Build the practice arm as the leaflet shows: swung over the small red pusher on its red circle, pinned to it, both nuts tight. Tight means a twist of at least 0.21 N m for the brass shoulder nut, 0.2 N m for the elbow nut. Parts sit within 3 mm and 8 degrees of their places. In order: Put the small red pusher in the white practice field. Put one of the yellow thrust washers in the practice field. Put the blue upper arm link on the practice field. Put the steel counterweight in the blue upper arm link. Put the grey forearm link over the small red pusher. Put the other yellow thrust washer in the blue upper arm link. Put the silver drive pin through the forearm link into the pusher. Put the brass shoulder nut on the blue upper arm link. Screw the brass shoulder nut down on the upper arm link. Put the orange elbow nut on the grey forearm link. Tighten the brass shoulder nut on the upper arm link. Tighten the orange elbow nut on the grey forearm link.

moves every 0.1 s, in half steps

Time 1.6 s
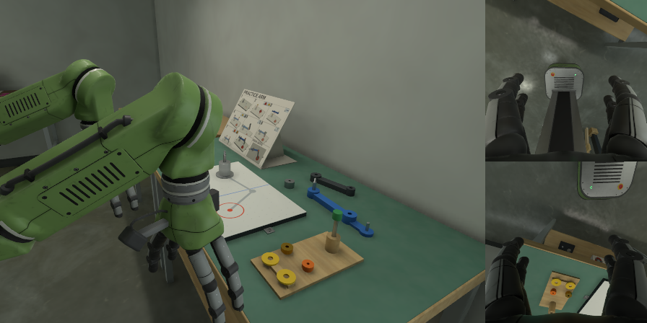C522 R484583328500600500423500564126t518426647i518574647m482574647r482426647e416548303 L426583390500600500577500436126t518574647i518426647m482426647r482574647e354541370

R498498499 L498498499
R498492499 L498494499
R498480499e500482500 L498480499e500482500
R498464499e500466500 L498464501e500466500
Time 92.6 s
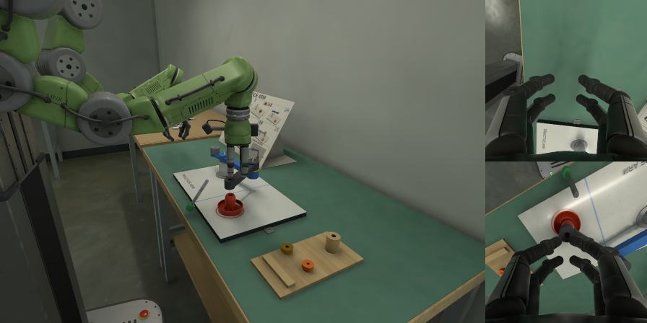C522 R498581425499600506492494600011t518486646i518513646m482513646r482487646e431536389 L430592539499600500581501559036t518526646i518474646m482474647r482526647e385551480

R498506499t500495500i500506500m500506500r500494500
R498502499t500490500i500510500m500510500r500489500
Ri500509500
hold
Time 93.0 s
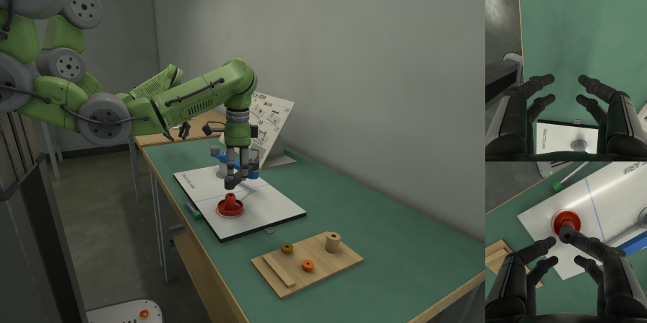C522 R498582425499600506492494600030t518477646i518522646m482522647r482477647e431537389 L430592539499600500581501559036t518526646i518474646m482474647r482526647e385551480

Rm500503500
hold
hold
hold
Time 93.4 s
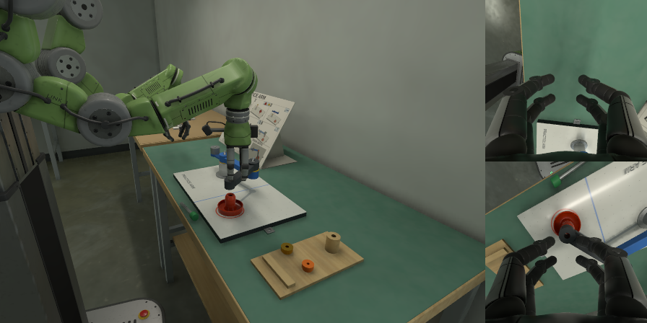C522 R498582425499600506492494600032t518476646i518523646m482524647r482476647e431537389 L430592539499600500581501559036t518526646i518474646m482474647r482526647e385551480

hold
hold
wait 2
R498494499t500499500i500502500m500502500r500499500
R498490499500504500500
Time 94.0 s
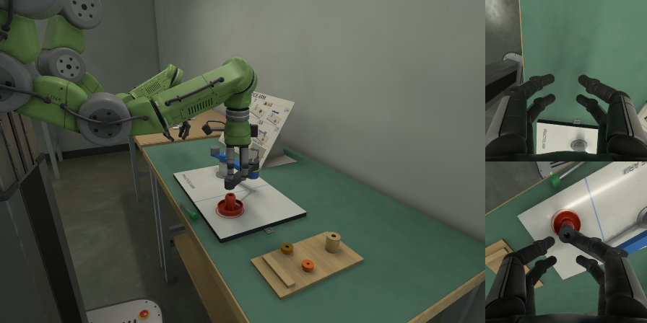C522 R498581425500600506492494600033t518475646i518524646m482525647r482475647e431537389 L430592539499600500581501559036t518526646i518474646m482474647r482526647e385551480

R491490496500518500500
R480494495498534501500
R468498497498556501500
R461500494497574503500
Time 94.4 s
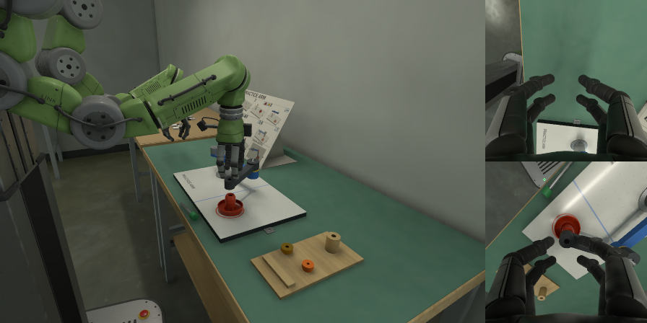C522 R493580424501600504524495597035t518475646i518525646m482526647r482475647e428538388 L430592539499600500581501559036t518526646i518474646m482474647r482526647e385551480

R457500493497582503500
R455500496495582504500
R462498496496572501500
R470500496496558501500e481496493
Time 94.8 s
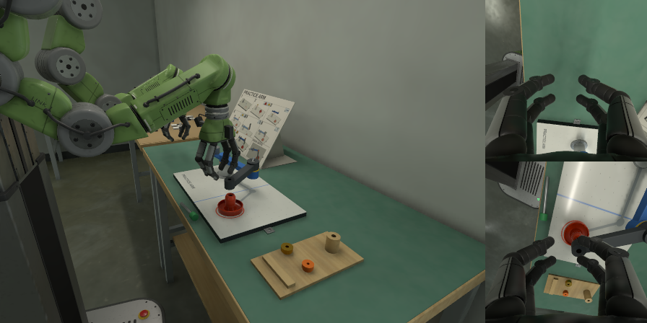C522 R485580423501600501572498569035t518475646i518525646m482526647r482475647e422541386 L429592539499600500581501559036t518526646i518474646m482474647r482526647e385551480

R481500497497538503500e488490495
R487500497499520502500e495492497
R493500498500508500500e498498499
Re498498499
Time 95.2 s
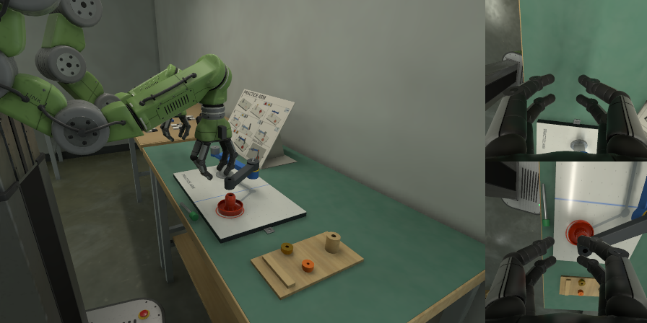C522 R483580423501600500581500558035t518475646i518525646m482526647r482475647e420540385 L430592539499600500581501559036t518526646i518474646m482474647r482526647e385550480

R498498499500500500500
hold
R499500498 B499500500
B490498500
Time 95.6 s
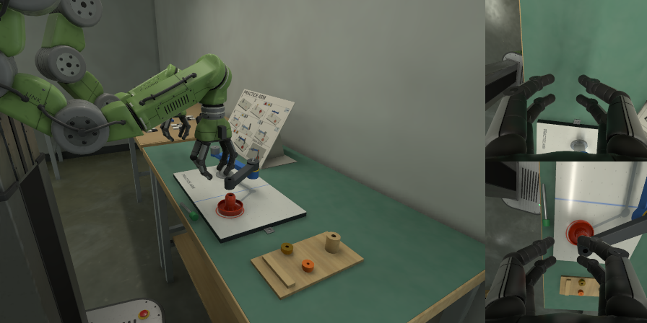C522 R483580423500600499581500558035t518475646i518525646m482526647r482475647e420540385 L429593539499600500581501559036t518526646i518474646m482474647r482526647e385550480

B477495500
B466493500
B467494500
B477496499
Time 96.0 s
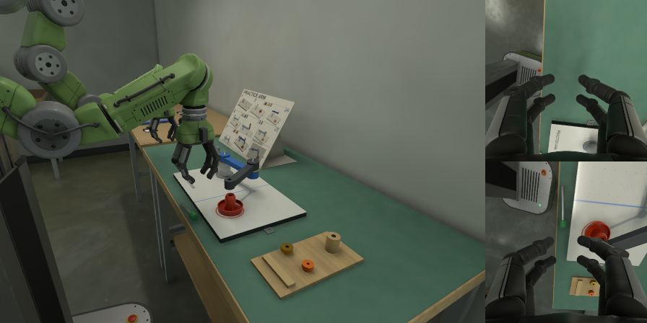C522 R470580416501600500581499558035t518475646i518525646m482526647r482475647e409540378 L417592532500600500581500559036t518526646i518474646m482474647r482526647e374550473

hold
hold
hold
hold
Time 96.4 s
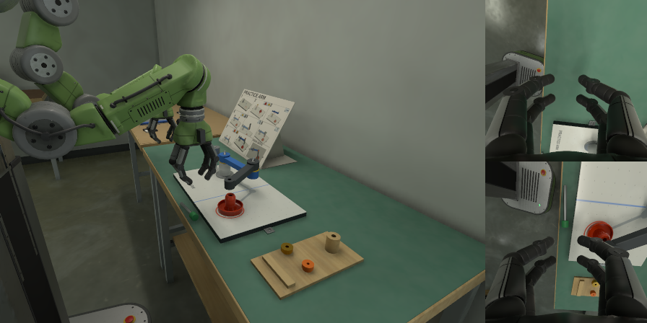C522 R472581416500600499581500558035t518475646i518525646m482526647r482475647e408540378 L419593533499600500581501559036t518526646i518474646m482474647r482526647e373550473

hold
hold
hold
hold
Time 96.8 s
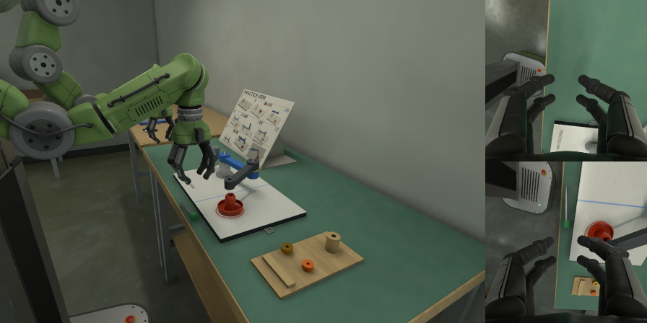C522 R470580415501600500581499558035t518475646i518525646m482526647r482475647e407540377 L416592532500600500581500559036t518526646i518474646m482474647r482526647e373550473

hold
hold
R505518503
R500534500
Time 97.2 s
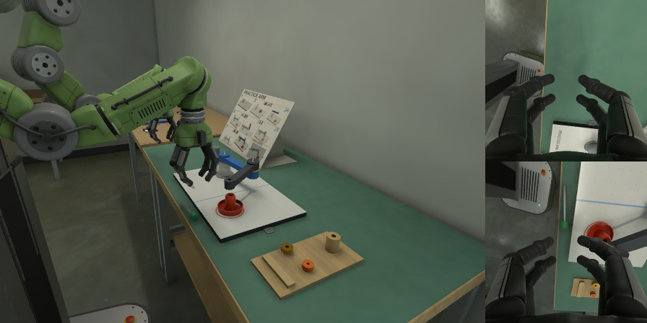C522 R471583416500600499581500558035t518475646i518525646m482526647r482475647e408541378 L418593533499600500581501559036t518526646i518474646m482474647r482526647e373550473

R498554499
R499568498502500499500
R502570499
R504562501
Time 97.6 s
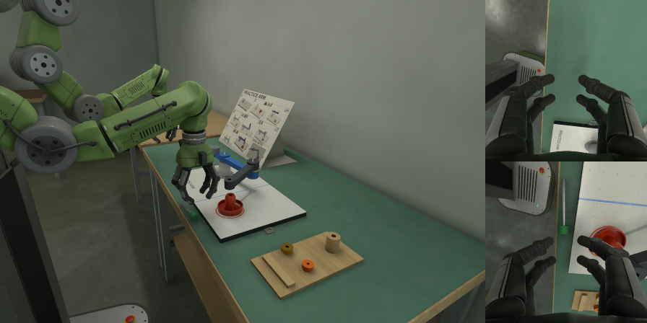C522 R471596416500600500581500558035t518475646i518525646m482526647r482475647e407547377 L417592532499600500581500559036t518526646i518474646m482474647r482526647e373550473

R502542501
R500524500500500500500
R498508499
hold
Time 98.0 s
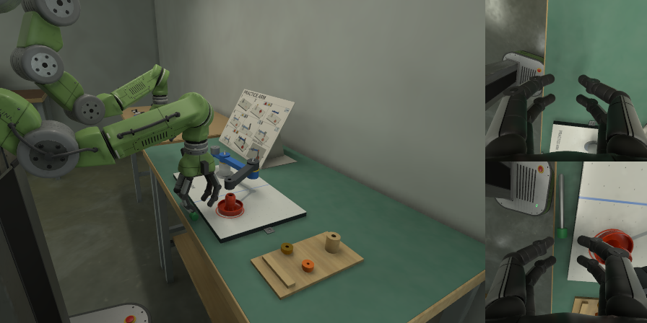C522 R472601417499600500581501558035t518475646i518525646m482526647r482475647e407549377 L417593532499600500581501559036t518526646i518474646m482474647r482526647e373550473

hold
hold
hold
hold
